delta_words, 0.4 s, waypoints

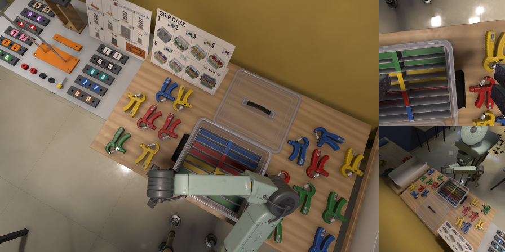R -76 802 -13, 0 100 0, -83 0 56, 120. Base. Camera 1090, 0 97 24, 100 0 0

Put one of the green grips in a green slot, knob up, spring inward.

R left 1 B562459554
